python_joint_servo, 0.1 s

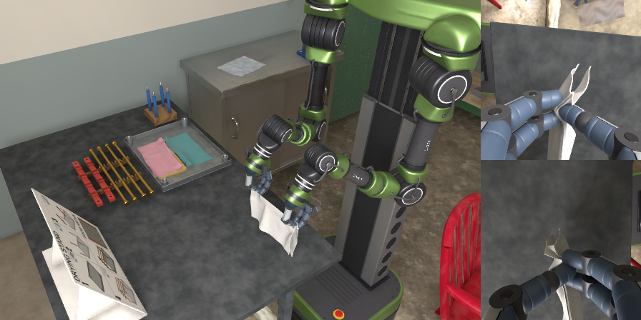R joints -24 -3 128 -18 -89 -156, 442 -93 959, 0 0 -100, -100 8 0, 0, tips 0 5 140, 12 9 144, -12 9 145. L joints -23 -5 129 -14 -87 -162, 438 99 958, 0 0 -100, 100 -2 0, 0, tips 0 6 141, 12 -7 144, -12 -5 145. Torso joints 654. Base. Camera 1114 767 1918, -46 -65 -61, -82 58 0
right.servo_j([-0.427, -0.058, 2.233, -0.316, -1.545, -2.726])
right.gripper.move(0.000)
right.move_thumb(0.000, 0.005, 0.140)
right.move_index(0.012, 0.009, 0.144)
right.move_middle(-0.012, 0.009, 0.145)
left.servo_j([-0.401, -0.082, 2.256, -0.243, -1.512, -2.830])
left.gripper.move(0.000)
left.move_thumb(0.000, 0.006, 0.141)
left.move_index(0.012, -0.007, 0.144)
left.move_middle(-0.012, -0.005, 0.145)
torso.move(0.654)
base.move(0.000, 0.000, 0.000)

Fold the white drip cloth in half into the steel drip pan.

right.servo_j([-0.382, -0.069, 2.283, -0.310, -1.574, -2.757])
right.move_thumb(0.000, 0.018, 0.132)
right.move_index(0.012, -0.003, 0.139)
right.move_middle(-0.012, -0.005, 0.138)
left.servo_j([-0.462, -0.047, 2.262, -0.279, -1.568, -2.793])
left.move_thumb(0.000, -0.008, 0.134)
left.move_index(0.012, 0.003, 0.138)
left.move_middle(-0.012, 0.010, 0.137)
